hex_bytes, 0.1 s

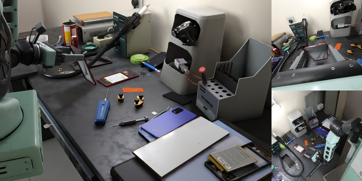R -210 360 928, 74 26 62, 64 0 -77, 76. Camera 493, 0 47 88, 100 0 0

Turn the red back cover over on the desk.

7A58027B880873E7EB522
